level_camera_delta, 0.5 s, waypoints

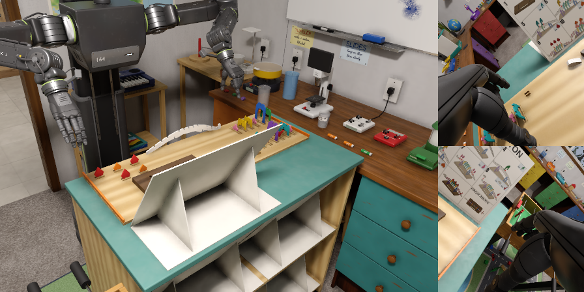R -370 483 848, 0 100 0, 64 0 -77, 81, tips 13 -10 103, 18 89 104, 3 90 105, -11 90 102, -24 88 86. L 62 502 1239, 0 100 0, -64 0 77, 55, tips 13 7 104, 13 -86 105, 5 -37 63, -8 -34 55, -18 -33 50. Base. Camera 721, 2 51 86, 100 -4 0

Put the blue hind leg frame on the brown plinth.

R500500500t500500500 L623586648501500500500t500500500i500500500m500500500r500501501l501500500 B500500500
